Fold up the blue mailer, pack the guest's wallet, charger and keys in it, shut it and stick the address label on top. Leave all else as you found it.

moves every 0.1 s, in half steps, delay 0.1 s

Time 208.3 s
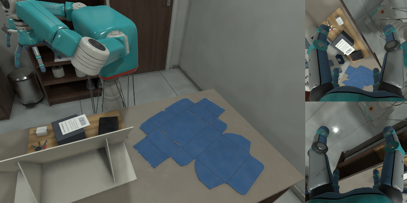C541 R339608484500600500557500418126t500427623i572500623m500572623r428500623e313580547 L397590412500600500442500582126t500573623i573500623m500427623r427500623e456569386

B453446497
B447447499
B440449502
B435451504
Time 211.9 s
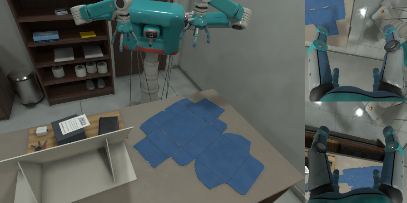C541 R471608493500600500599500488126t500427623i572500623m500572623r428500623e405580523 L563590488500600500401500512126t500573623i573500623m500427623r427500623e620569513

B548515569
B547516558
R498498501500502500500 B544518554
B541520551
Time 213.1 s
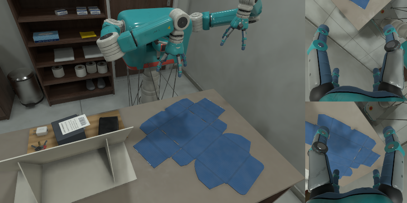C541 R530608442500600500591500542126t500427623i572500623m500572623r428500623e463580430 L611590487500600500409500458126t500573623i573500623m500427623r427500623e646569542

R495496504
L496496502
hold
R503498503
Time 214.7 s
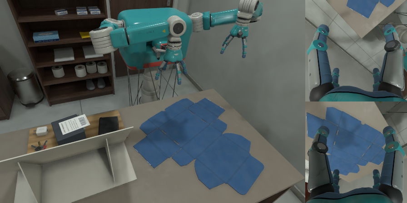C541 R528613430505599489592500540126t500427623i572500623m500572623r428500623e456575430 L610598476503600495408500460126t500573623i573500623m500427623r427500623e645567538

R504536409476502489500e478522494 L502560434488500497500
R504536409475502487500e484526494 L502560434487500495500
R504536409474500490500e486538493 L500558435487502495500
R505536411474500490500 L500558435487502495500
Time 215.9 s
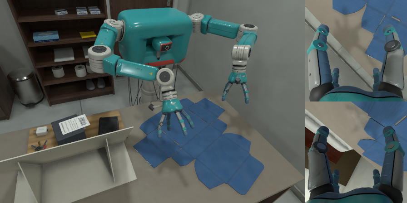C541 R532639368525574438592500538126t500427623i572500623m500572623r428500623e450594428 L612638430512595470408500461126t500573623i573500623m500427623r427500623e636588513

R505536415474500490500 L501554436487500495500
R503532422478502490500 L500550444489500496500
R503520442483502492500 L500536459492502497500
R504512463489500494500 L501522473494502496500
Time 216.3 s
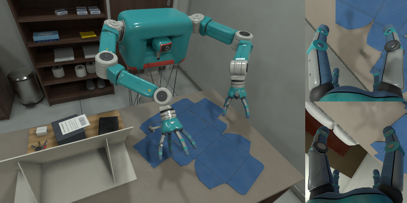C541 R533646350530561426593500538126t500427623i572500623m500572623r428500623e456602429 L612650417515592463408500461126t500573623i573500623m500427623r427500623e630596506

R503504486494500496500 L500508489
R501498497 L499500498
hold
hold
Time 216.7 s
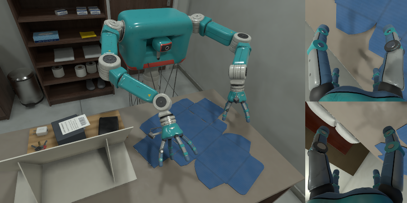C541 R534648347531558424593500538126t500427623i572500623m500572623r428500623e459604430 L613653414516591461407501462126t500573623i573500623m500427623r427500623e627598503

hold
R499496503
L499494503
L497494503
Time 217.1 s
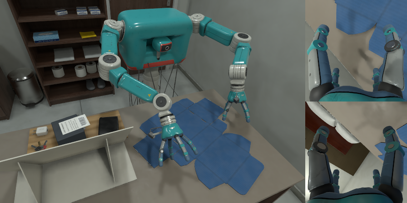C541 R534647347531557424593500538126t500427623i572500623m500572623r428500623e459604430 L613652414516591461407500462126t500573623i573500623m500427623r427500623e627598503

hold
hold
hold
R502516499 L501516502
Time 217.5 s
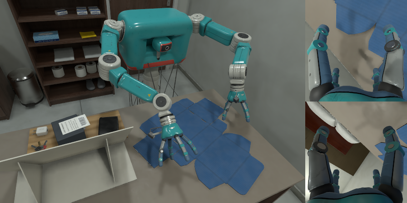C541 R534647347531558424593500538126t500427623i572500623m500572623r428500623e459604430 L612652414516591461407500462126t500573623i573500623m500427623r427500623e627598503

R504534500 L502536499498498501500
R504546500 L504548498
R503544501 L504544498
R499532503 L499532503
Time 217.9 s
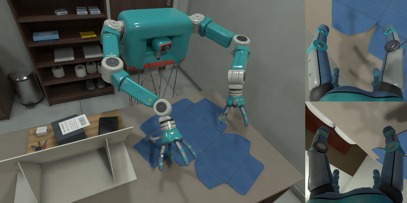C541 R534655346531558424593500538126t500427623i572500623m500572623r428500623e461608431 L613660414516591461408500461126t500573623i573500623m500427623r427500623e627602503

R499520503 L497518503
hold
Ri503500499 L501506502
Ri505500498
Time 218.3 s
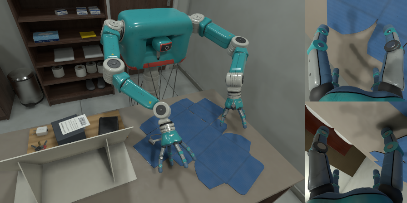C541 R534658347531558425593500538126t500427623i569500624m500572623r428500623e463611431 L613663414516591461408500461126t500573623i573500623m500427623r428500624e626604503

hold
R499506498i506500498 Lr498500499
R496506502i507500497 L496504502
R494504507i508500497 L493504505
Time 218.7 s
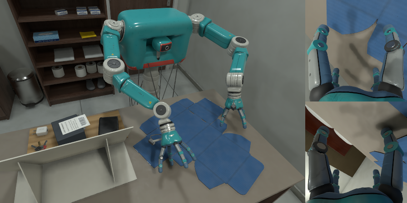C541 R534658347531558425593500538126t500427623i569500625m500572623r428500623e463610431 L613663414516591461408500461126t500573623i573500623m500427623r428500623e626604503

R489502516500500500500 L488502507r497500499
R482500525503500503500i511500496 L485502511
R475500537511500506500i512500495 L486500513r495500499
R469504544518500507500i512500495 L492500512
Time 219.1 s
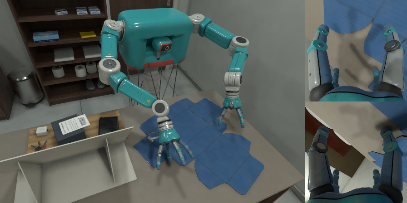C541 R532658351530560426593500538126t500427623i569500625m500572623r428500623e458610430 L611663416516591461408500461126t500573623i573500623m500427623r429500624e627604503

R464508548524500511500i512500495e461478495 Lr496500498
R461512552529500511500i511500495e465478495 L499502507
R460514554530500513500e466480497 Lr496500498
R463516555530498513500e469486498 L499502507
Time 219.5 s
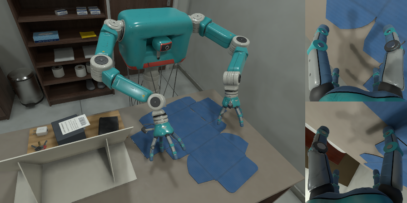C541 R525660361526574438593500538126t500427623i572500624m500572623r428500623e450606429 L610663417516591461408500461126t500573623i573500623m500427623r429500624e627603504

R467516554527498512500i510500495e473490499 Lr495500498
R469516550526500510500e478494501 L498502505
R472514547522500510500e481496502 L498502505r494500497
R476512541518500507500e485496500 L495500504
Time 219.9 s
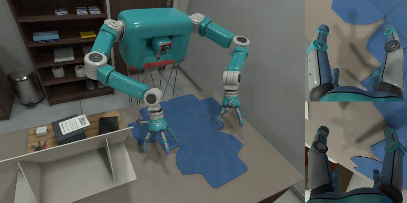C541 R518663371519586453593500538126t500427623i575500623m500572623r428500623e444603429 L610663417516591461408500461126t500573623i573500623m500427623r429500624e628604505

R482510529513500505500i506500496
R487506521509500505500i505500497 L497500503r494500498
Ri503500498
Ri502500499
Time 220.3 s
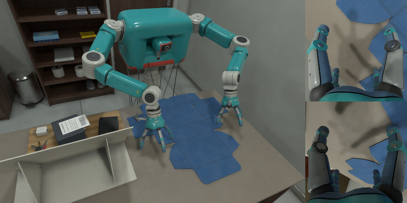C541 R515665377516591461593500538126t500427623i578500621m500572623r428500623e442602429 L609663417516591461408500461126t500573623i573500623m500427623r426500623e628603505

Ri501500500
R499500503i500500501 Lr497500498
Ri499500501
Ri498500501 Lr498500499 B499500500
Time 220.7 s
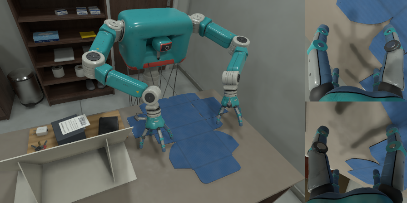C541 R515665377516591461593500538126t500427623i577500621m500572623r428500623e442602429 L609663418516591461408500461126t500573623i573500623m500427623r426500623e628603505

Ri498500501 B498500500
Ri497500501 Lr498500499 B497500500
B495500500
Ri498500500 B493500500
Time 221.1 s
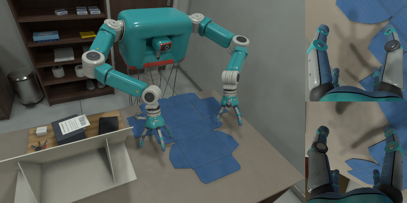C541 R514665378516591461593500538126t500427623i574500623m500572623r428500623e442602430 L609663418516591461408500461126t500573623i573500623m500427623r428500623e627603505

B492500500
B492500500
Ri504500499 B491500500
Ri505500498 B490500500
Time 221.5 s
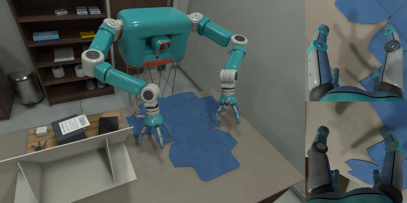C541 R513665381516591461593500538126t500427623i568500624m500572623r428500623e440602432 L607663422516591461408500461126t500573623i573500623m500427623r428500623e626603508

Ri507500498 B489500500
Ri508500497 Lr495500498 B489500500
B490500500
Ri507500497 B490500500
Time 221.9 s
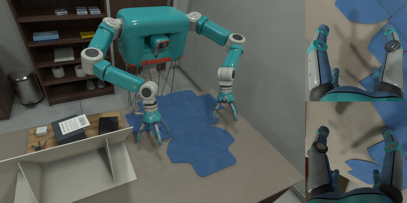C541 R511665385516591461593500538126t500427623i571500624m500572623r428500623e439602437 L605663426516591461408500461126t500573623i573500623m500427623r427500623e624603512

Lr496500499 B490500500
B492500500
Ri506500498 B493500500
B494500500
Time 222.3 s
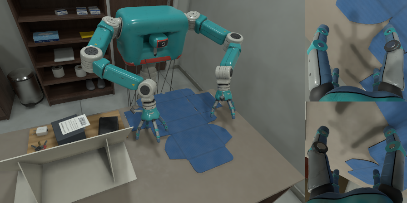C541 R510665389516591461593500538126t500427623i573500623m500572623r428500623e437602440 L604663429516591461408500461126t500573623i573500623m500427623r426500623e623604516

Ri505500498 B495500500
Ri504500498 B497500500
B498500500
Ri503500499 B494500500
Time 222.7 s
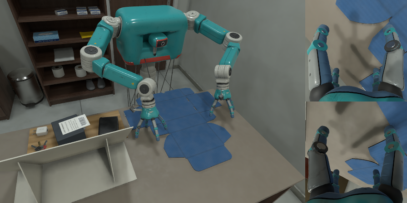C541 R509665390516591461593500538126t500427623i574500623m500572623r428500623e436602442 L603663431516591461408500461126t500573623i573500623m500427623r427500624e622603518

Ri503500499 B482500501
Ri504500498 B471500501
Lr493500496 B467500502
B474500502
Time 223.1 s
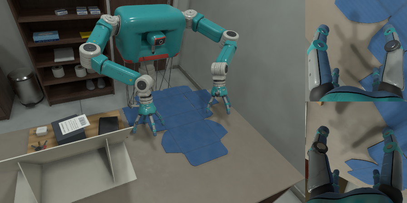C541 R505665399515591461593500538126t500427623i573500623m500572623r428500623e433602449 L599663439516591461408500462126t500573623i573500623m500427623r427500624e619603524

hold
Ri501500499 Lr499500499
hold
R500500504499500498500i497500501 Lr502500501
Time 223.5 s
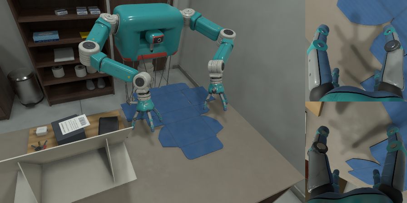C541 R504665403515591461592501538126t500427623i578500620m500572623r428500623e431602455 L598663443516591461408500461126t500573623i573500623m500427623r423500621e617603530

Ri496500502 Lr503500502
Ri497500502
Ri497500502 Lr502500501
Ri496500502 Lr503500502
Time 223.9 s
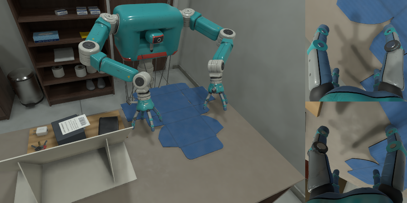C541 R503665403516591461592500538126t500427623i576500622m500572623r428500623e431602455 L598663444516591461408500461126t500573623i573500623m500427623r425500622e617604531

Ri495500502
Lr504500502
R500492500500500500500i494500502 L500492500500500500500
R502474495 L502474495r505500502
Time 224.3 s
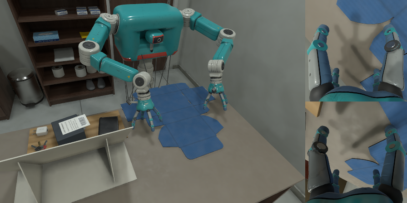C541 R503665403516591462592500538126t500427623i575500622m500572623r428500623e431602455 L598663444516591461408500461126t500573623i573500623m500427623r425500623e617603531

R508452492500498500500i498500501 L502452495498502501500r502500501
R515446500501494502500i501500500 L497446512495508509500r500500499
R527454512502488506500i502500499 L486452539493516518500r499500499
R539476531506480508500 L476476569490524528500
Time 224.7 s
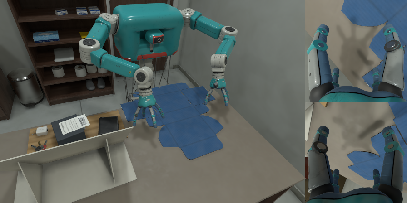C541 R506656403516592463591501541126t500427623i571500624m500572623r428500623e432599454 L597655445511591459407495465126t500573623i573500623m500427623r429500624e619600532

R548496545508476509500 L464496594487530536500
R547506549508474509500i501500500 L458506605487534540500r499500500
R548508551508472509500 L456506606485534541500
R548508551509474511500 L457506603487534540500
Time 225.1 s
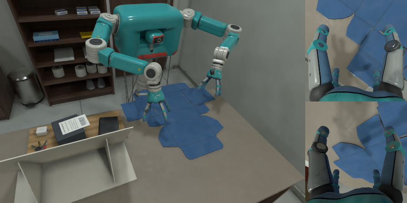C541 R516656412515595471582504557126t500427623i573500623m500572623r428500623e440598454 L589654464477585452406468488126t500573623i573500623m500427623r427500623e633603551

R548508551509474511500 L458508605487536540500
R548508551511472510500 L458508605488536542500
R548508551510472509500 L457508603488534542500
R549508548508474509500e553498512 L459508601485534541500
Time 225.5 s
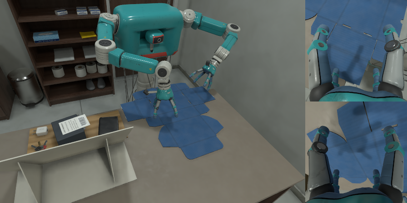C541 R526658423512598482568505573126t500427623i573500623m500572623r428500623e450599455 L579656486443569455420442515126t500573623i573500623m500427623r427500623e640608573

R549508548509474511500 L459508601485534541500
R548506551509474511500 L459508601487534540500
R547508549508474509500 L458508599486534539500
R547508549508474509500 L456508600484534539500
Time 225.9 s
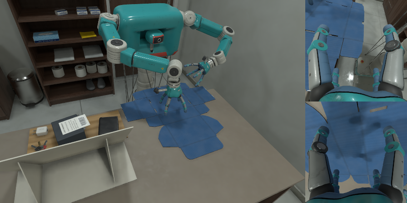C541 R537661433507599490553505585126t500427623i573500623m500572623r428500623e462599458 L570658508416544467446425538126t500573623i573500623m500427623r427500623e639619591

R547510547508474509500 L454512594486532539500
R535514535506480508500 L445526569490524528500
R520522522504488505500 L432540545493516518500
R508528509 L422556521e468558487
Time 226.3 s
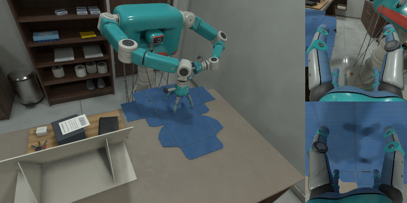C541 R545664442501600496537503593126t500427623i573500623m500572623r428500623e475601464 L558662525404520482474419553126t500573623i573500623m500427623r427500623e633632602

R502530504 L419566504e467556475
R499528503 L425572493
R498524501 L438572488
R500522500 L452574484
